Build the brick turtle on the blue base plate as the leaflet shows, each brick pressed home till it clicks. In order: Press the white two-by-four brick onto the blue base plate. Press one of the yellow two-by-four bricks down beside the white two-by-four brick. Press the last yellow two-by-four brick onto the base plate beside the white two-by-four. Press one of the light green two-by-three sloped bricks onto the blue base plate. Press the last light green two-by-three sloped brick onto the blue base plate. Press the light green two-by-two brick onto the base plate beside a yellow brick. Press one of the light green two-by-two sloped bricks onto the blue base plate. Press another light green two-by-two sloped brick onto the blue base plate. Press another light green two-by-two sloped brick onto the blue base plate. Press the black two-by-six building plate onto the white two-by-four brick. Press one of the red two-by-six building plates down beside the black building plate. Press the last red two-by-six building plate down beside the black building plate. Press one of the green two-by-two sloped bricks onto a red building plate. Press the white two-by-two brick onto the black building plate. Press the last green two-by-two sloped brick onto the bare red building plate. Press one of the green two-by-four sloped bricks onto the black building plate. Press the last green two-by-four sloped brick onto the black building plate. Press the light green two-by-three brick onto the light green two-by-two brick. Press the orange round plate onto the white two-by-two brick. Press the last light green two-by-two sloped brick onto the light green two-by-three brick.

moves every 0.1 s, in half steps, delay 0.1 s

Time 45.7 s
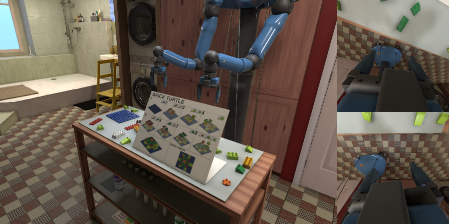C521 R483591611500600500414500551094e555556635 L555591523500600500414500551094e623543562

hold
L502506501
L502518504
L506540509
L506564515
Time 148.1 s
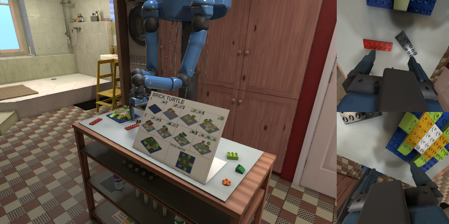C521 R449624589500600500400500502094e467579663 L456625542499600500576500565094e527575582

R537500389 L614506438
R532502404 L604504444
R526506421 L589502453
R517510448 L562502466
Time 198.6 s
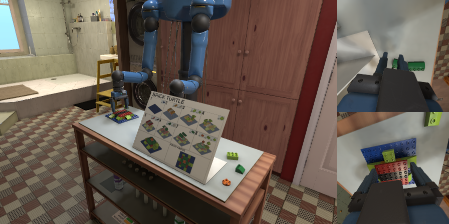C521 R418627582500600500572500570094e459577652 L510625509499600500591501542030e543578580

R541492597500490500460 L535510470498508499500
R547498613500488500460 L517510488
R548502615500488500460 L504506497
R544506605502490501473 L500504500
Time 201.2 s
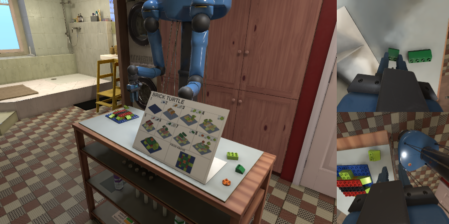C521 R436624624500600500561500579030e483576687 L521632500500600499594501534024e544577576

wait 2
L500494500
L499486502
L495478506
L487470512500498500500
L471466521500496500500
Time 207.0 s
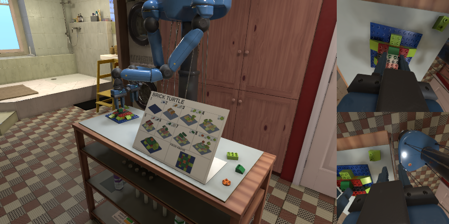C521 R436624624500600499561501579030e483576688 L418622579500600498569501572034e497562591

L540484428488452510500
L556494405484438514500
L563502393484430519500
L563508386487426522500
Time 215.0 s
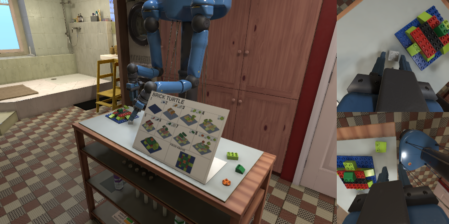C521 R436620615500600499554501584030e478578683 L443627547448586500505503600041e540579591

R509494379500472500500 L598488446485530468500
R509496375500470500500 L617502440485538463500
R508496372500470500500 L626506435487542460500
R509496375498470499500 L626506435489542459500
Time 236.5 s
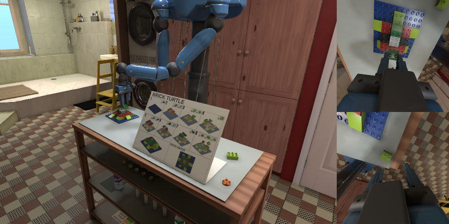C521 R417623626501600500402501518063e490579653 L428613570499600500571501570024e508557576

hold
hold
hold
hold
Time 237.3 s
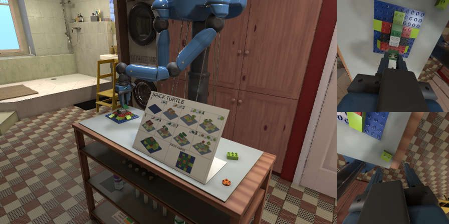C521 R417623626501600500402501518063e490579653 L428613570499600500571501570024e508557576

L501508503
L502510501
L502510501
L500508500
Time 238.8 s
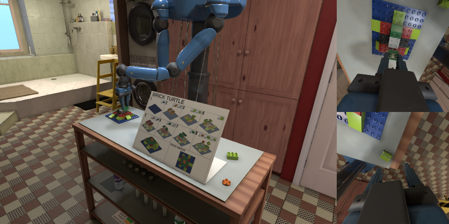C521 R417623626501600500402501518063e490579653 L428617570500600500571501570024e508557576

L499522497
L498526499
L497520501
L499510502
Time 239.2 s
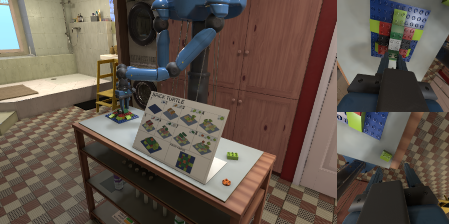C521 R417623626501600500402501518063e490579653 L428621570500600500572500570024e508556576

L501506503
L502508501
L503514499
L503526499502500501500
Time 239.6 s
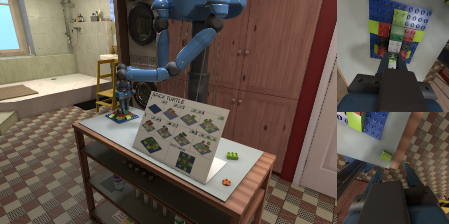C521 R417623626501600500402501518063e490579653 L428623570499600500572501570024e507556576

L505536498
L507540499
L508542497
hold
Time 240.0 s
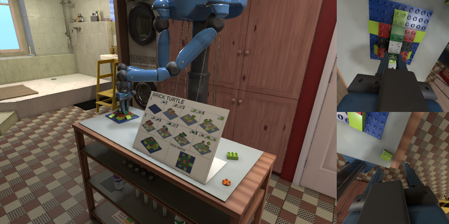C521 R418622626501600500402501518063e490579653 L428624570498600501572501570024e507556576

hold
hold
L504522500
L502504501499500497510
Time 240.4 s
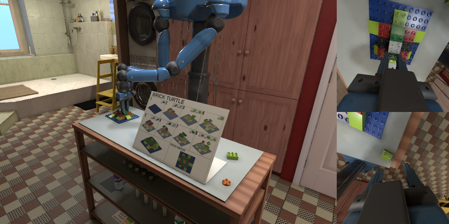C521 R418622626501600500402501518063e490579653 L428624570498600501572501570024e507556576

L502500501
hold
hold
hold
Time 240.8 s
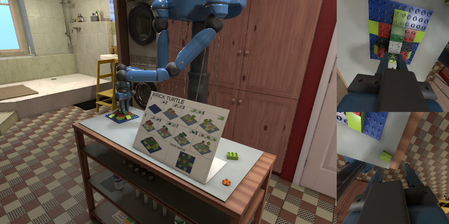C521 R417623626501600500402501518063e490580653 L428624570499600501572500570026e508557576

hold
L500498500
L501492498
L506484496
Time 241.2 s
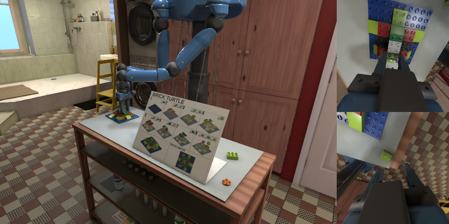C521 R417623626501600500402501518063e490579653 L428624570499600500572500570034e508556576

L527478487
L549476473500500500528
L577486458500502500500
L599496444500504500500
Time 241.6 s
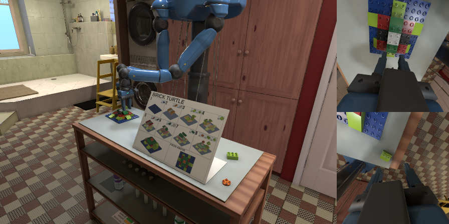C521 R417623626501600500402501518063e490579653 L433620567499600500572501570034e514561575

L616504437
L620506435498504499500
L622508434499504497500
L622508434499504497500
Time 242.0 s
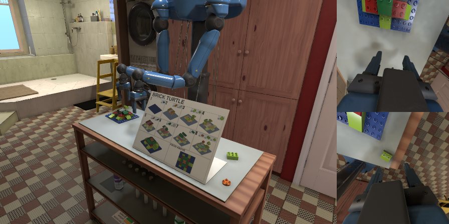C521 R417623626501600500402501518063e490579653 L454619556498600500573501568061e535573573

L622510434
L622510434500504500500
L622508434
L621508433499504497500
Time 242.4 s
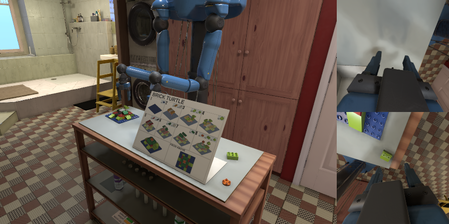C521 R417623626501600500402501518063e490579653 L484621540498600501576501565062e555578574

L623510432497504496500
L623508432498504499500
L621508433498504499500
L618508434499504497500
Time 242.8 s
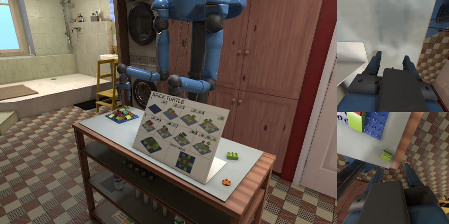C521 R417623626501600500402501518063e490579653 L510623525498600500577501563062e567579580

L611512439499504497500
L596512447
L568514462
L541516476499502497500
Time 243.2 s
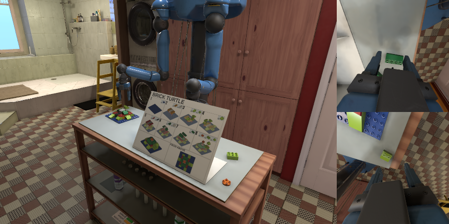C521 R417623626501600500402501518063e490579653 L534625512498600501579501561062e569579583

L521514490
L506508496498500499500
hold
hold
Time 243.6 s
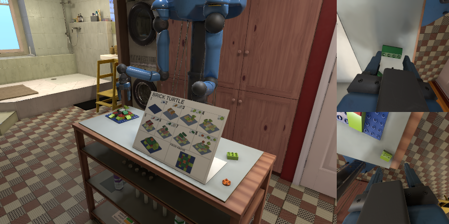C521 R417623626501600500402501518063e490579653 L539628509499600500579501561062e569579583

hold
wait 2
L498506499
L498512499
L498516499
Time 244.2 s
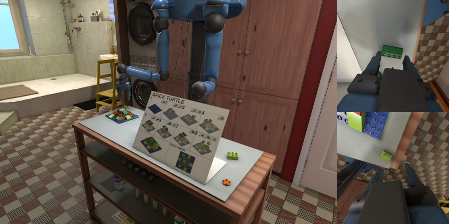C521 R417623626501600500402501518063e490579653 L539628509499600500579501561062e569579583

L499516497
L498512499
L500508500
hold
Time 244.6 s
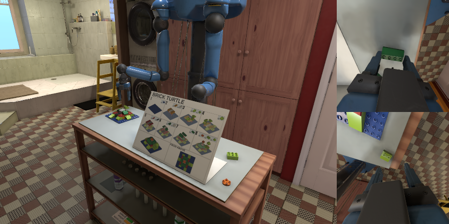C521 R417623626501600500402501518063e490579653 L539632509499600500579501561062e569579583

hold
L500500500500500500483
hold
hold
hold
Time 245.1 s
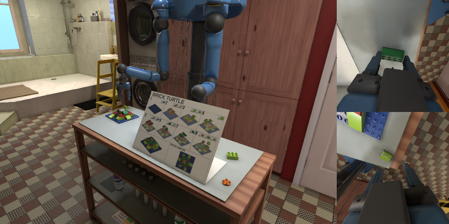C521 R417623626501600500402501518063e490579653 L539632509499600500579501561062e569579583

hold
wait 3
L500494500
L499488502
L494476504500502500500
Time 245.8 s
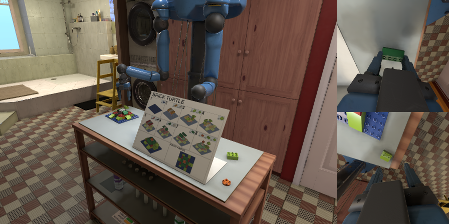C521 R417623626501600500402501518063e490579653 L539632509500600500579500561056e569579583

L485468508500506500500
L470464521500512500500
L453464532500518500500
L433468545500524500500
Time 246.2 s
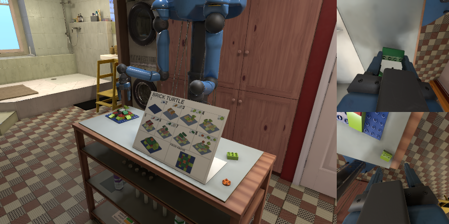C521 R417623626501600500402501518063e490579653 L535625511499600500582501557056e569579583

L417474555502530501500
L401482564502538501500
L391488571502542501500
L386492573502542501500
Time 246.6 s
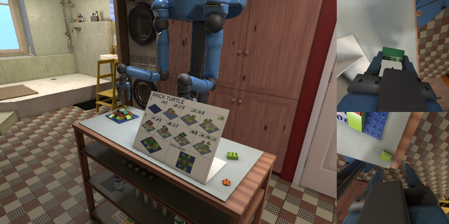C521 R417623626501600500402501518063e490579653 L517620523500600500593500537056e569579581

L386492573502542501500
L385492574501544503500
L385492574501544503500
L387492573502542501500
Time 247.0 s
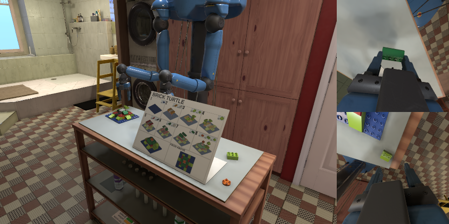C521 R417623626501600500402501518063e490579653 L492618539500600500600500505056e560579576

L387492573502542501500
L385490574502542501500
L385490574501544503500
L386490573501544503500
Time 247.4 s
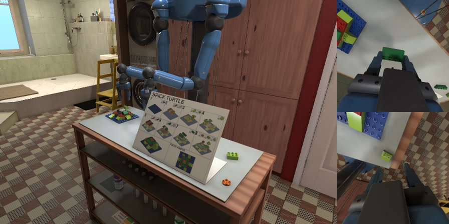C521 R417623626501600500402501518063e490579653 L468616555500600500596500473056e543576574

L386492573500542500500
L392494569500540500500
L403496561501536503500
L420500549501530503500
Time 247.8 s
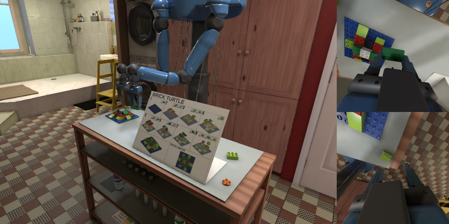C521 R417623626501600500402501518063e490579653 L444615571501600500583499444056e522567577

L438504539501524503500
L459506524501516503500
L475506514502508501500
L488506505
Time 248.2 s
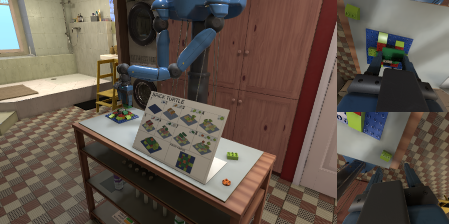C521 R417623626501600500402501518063e490579653 L430616580500600500571500430056e510558580

L497504501
L501502498
hold
hold
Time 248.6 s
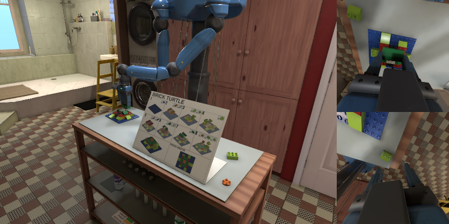C521 R417623626501600500402501518063e490579653 L428617581500600501570501429056e508557581

hold
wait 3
L497508501500502500500
L497516501
L498524499
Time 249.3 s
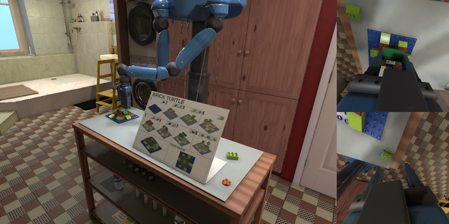C521 R417623626501600500402501518063e490579653 L428618581500600501570501428056e508557581

L499528497
L497520496
L498510499
L500506500
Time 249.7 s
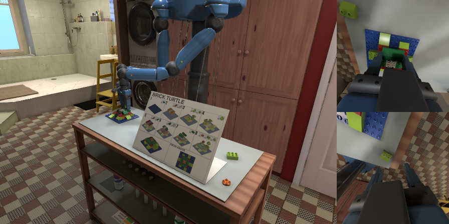C521 R417623626501600500402501518063e490579653 L427623580500600501570501428056e507556580

L500506500
L502516501499500502500
L504528500
L507540499499500502500
